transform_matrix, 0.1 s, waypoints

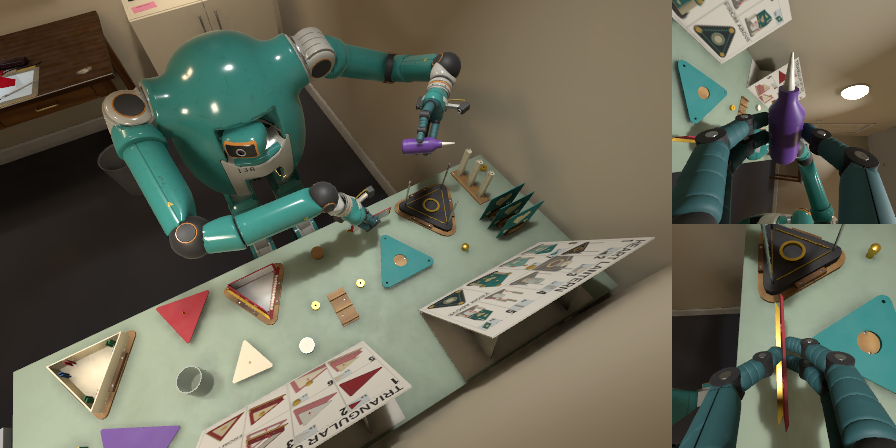R 395 211 71, 1 58 -82, 100 -1 1, 0, tips 0 -9 145, 12 8 147, -12 6 147. L 398 340 301, 63 -74 -24, 2 -29 96, 31, tips 0 26 145, 12 -22 147, -12 -23 147. Base. Camera 831 -95 886, -49 22 -85, 48 88 -5
right matrix: 0.004 1.000 0.010 0.395 0.816 -0.008 0.579 0.211 0.579 0.006 -0.816 0.071; gripper: 0.000; thumb: 0.000 -0.009 0.145; index: 0.012 0.008 0.147; middle: -0.012 0.006 0.147
left matrix: 0.776 0.016 0.630 0.398 0.606 -0.294 -0.739 0.340 0.173 0.956 -0.238 0.301; gripper: 0.031; thumb: 0.000 0.026 0.145; index: 0.012 -0.022 0.147; middle: -0.012 -0.023 0.147
base: 0.000 0.000 0.000

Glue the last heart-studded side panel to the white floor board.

right matrix: 0.010 1.000 0.017 0.396 0.815 -0.018 0.579 0.205 0.579 0.008 -0.815 0.085; thumb: 0.000 -0.001 0.142; index: 0.012 0.003 0.144; middle: -0.012 0.000 0.144
left matrix: 0.776 0.018 0.630 0.399 0.607 -0.294 -0.739 0.339 0.172 0.956 -0.239 0.300; gripper: 0.016; thumb: 0.000 0.014 0.142; index: 0.012 -0.011 0.143; middle: -0.012 -0.014 0.145
